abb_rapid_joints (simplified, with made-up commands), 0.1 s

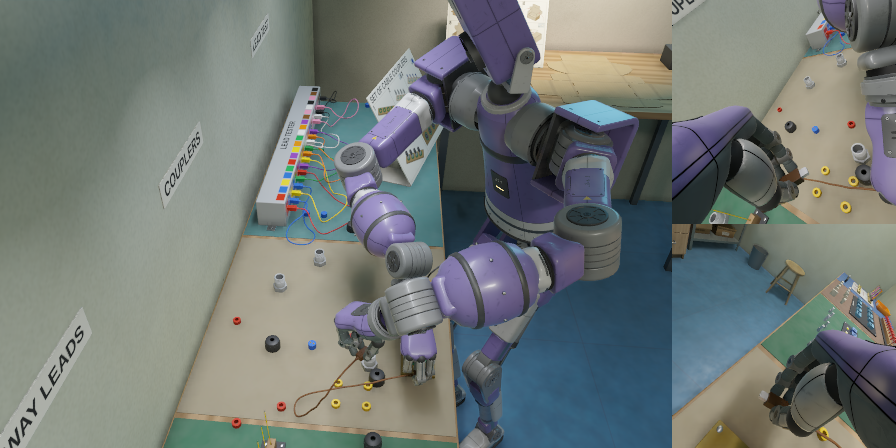R joints 96 -4 -90 75 55 -50 23, 471 236 63, 2 1 -100, 46 89 2, 8, tips 15 35 124, 24 58 125, 7 59 125, -10 41 58. L joints 124 44 -107 64 136 -65 -69, 596 218 188, 0 -1 -100, -22 98 -1, 8, tips 15 -35 124, 24 -58 125, 6 -58 126, -10 -43 55. Torso joints 430. Base. Camera 991 750 966, -43 -67 -60, -84 55 -1
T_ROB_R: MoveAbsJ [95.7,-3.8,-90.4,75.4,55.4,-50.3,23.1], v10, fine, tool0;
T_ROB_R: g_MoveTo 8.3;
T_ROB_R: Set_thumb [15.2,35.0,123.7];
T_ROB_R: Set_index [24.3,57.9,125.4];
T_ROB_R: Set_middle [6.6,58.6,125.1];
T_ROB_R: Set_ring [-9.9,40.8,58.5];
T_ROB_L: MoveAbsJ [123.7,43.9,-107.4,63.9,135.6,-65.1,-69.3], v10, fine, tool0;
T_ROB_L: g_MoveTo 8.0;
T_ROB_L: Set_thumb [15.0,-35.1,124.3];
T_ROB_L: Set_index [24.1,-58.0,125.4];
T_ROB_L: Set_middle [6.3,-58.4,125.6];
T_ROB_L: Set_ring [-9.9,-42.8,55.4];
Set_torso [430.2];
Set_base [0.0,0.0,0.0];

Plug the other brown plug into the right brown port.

T_ROB_R: MoveAbsJ [100.2,-2.7,-86.9,75.7,61.3,-53.6,19.5], v300, fine, tool0;
T_ROB_R: g_MoveTo 0.0;
T_ROB_R: Set_thumb [16.9,48.8,119.0];
T_ROB_R: Set_index [22.8,51.5,122.9];
T_ROB_R: Set_middle [5.7,53.2,122.6];
T_ROB_R: Set_ring [-9.9,41.7,56.8];
T_ROB_L: MoveAbsJ [123.5,42.0,-107.4,59.1,135.1,-62.9,-64.7], v200, fine, tool0;
T_ROB_L: g_MoveTo 0.0;
T_ROB_L: Set_thumb [16.7,-50.3,119.0];
T_ROB_L: Set_index [22.8,-50.1,122.7];
T_ROB_L: Set_middle [5.4,-50.6,122.6];
T_ROB_L: Set_ring [-9.8,-42.0,55.9];
Set_base [-0.1,0.0,0.0];
